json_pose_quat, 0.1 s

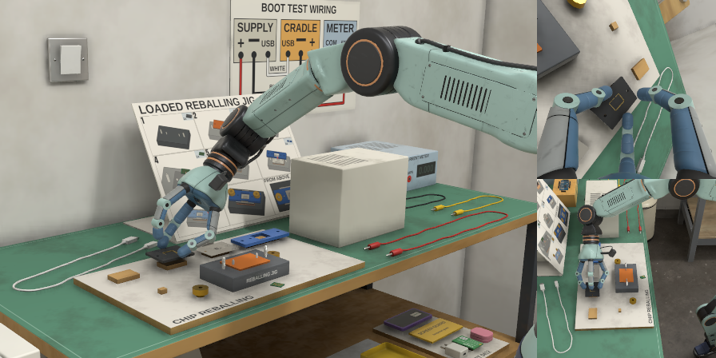R 680 -48 57, 22 67 -71, 93 6 35, 43, tips 0 -32 146, 22 13 145, -26 17 146. Camera -38 959 445, 45 -87 -22, -88 -47 2
{"arm": {"position": [0.680, -0.048, 0.057], "rotation": [0.133, -0.585, -0.717, -0.355], "gripper": 0.043, "thumb": [0.000, -0.032, 0.146], "index": [0.022, 0.013, 0.145], "middle": [-0.026, 0.017, 0.146]}}

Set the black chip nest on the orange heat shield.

{"arm": {"position": [0.673, -0.049, 0.082], "gripper": 0.029, "thumb": [0.000, -0.028, 0.145], "middle": [-0.023, 0.013, 0.145]}}
